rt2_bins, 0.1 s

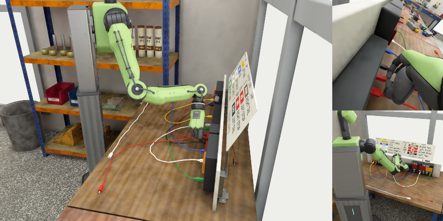R 397 -500 37, 14 -4 -99, -51 -86 -3, 0, tips 16 39 106, 20 54 108, 7 45 62, -10 43 56. Base. Camera 23 -1497 697, 18 88 -44, 98 -20 0

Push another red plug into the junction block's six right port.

0 131 127 128 128 128 128 255 128 128 128 128 128 128 128 128 128 128 128 128 128 128 128
